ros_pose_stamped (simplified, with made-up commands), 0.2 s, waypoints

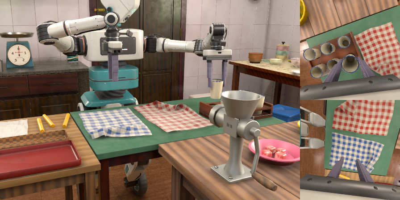R 451 -123 962, 0 0 -100, 100 0 0, 50. L 573 358 918, 12 -2 -99, -18 -98 0, 60. Base. Camera 1796 -519 1240, -89 38 -26, 39 92 1
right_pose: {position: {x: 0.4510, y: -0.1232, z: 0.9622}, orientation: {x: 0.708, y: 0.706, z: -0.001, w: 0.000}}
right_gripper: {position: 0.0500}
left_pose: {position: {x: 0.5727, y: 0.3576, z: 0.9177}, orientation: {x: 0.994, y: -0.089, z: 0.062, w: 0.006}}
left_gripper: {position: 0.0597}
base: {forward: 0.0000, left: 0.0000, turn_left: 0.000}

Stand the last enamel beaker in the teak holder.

right_pose: {position: {x: 0.4507, y: -0.1235, z: 0.9620}, orientation: {x: 0.708, y: 0.706, z: -0.001, w: 0.000}}
left_pose: {position: {x: 0.5736, y: 0.3578, z: 0.9177}, orientation: {x: 0.994, y: -0.088, z: 0.062, w: 0.006}}
left_gripper: {position: 0.0502}
